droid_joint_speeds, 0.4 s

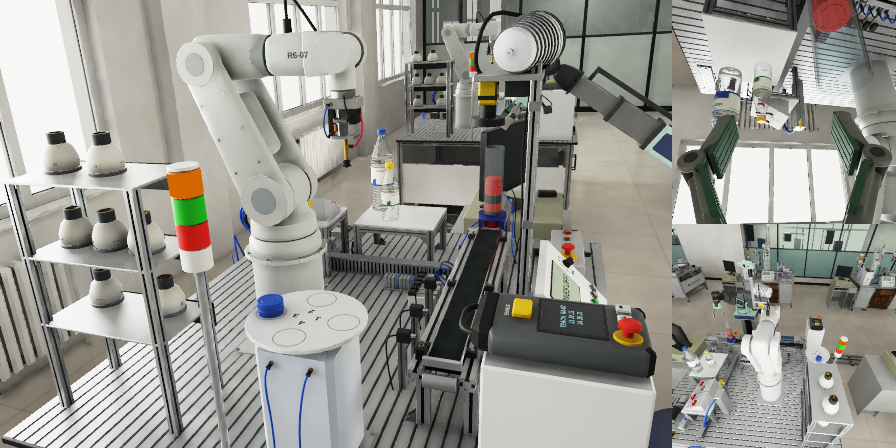R joints 2 125 115 114 10 -89 -15, 749 11 522, 58 15 -80, -27 96 -1, 79. Torso joints 673. Base. Camera 587 1906 839, 36 -87 -33, -93 -36 -6

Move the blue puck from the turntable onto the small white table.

[-0.08, 0.16, -0.089, -0.089, 0.07, -0.27, -0.08, 0.17, 0.000, 0.000, 0.000, 0.000]
